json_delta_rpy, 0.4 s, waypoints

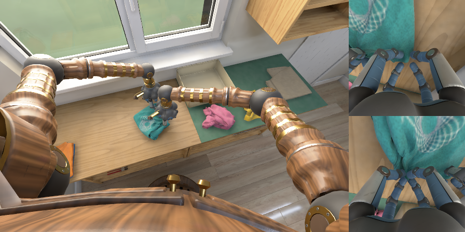R 546 133 879, 4 5 -100, 100 2 4, 12, tips 0 -17 176, 13 0 172, 1 15 176, -8 -1 176. L 647 230 880, -4 -5 -100, -2 100 -5, 32, tips 0 26 179, 26 0 179, 0 -26 179, -26 0 179. Base. Camera 102 13 1766, 46 7 -88, 15 -99 0

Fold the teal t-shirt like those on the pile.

{"right": {"grip": 0.00, "thumb": {"thumb_x": 0.0, "thumb_y": 20.0, "thumb_z": -13.3}, "index": {"index_x": -18.6, "index_y": -0.1, "index_z": -12.7}, "middle": {"middle_x": -1.5, "middle_y": -30.9, "middle_z": -22.6}, "ring": {"ring_x": 31.2, "ring_y": 1.0, "ring_z": -24.3}}, "left": {"position": {"x": -0.7, "y": 0.1, "z": 10.7}, "thumb": {"thumb_x": 0.0, "thumb_y": -0.1, "thumb_z": 0.0}, "index": {"index_x": 0.6, "index_y": 0.0, "index_z": 0.6}, "middle": {"middle_x": 0.1, "middle_y": -0.4, "middle_z": 0.1}, "ring": {"ring_x": 0.4, "ring_y": 0.0, "ring_z": -0.2}}, "base": {"forward": 0.1, "left": -0.1, "turn_left": 0.0}}
